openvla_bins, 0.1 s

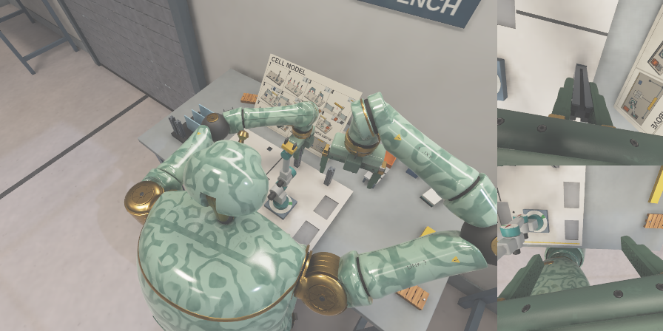R 249 25 687, 6 58 82, 90 32 -29, 110. L 191 -46 1032, 6 57 82, 65 -64 40, 20. Base. Camera 909, -7 -57 -82

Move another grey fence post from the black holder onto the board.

128 128 128 128 128 128 255 128 129 130 128 128 128 32 128 128 128
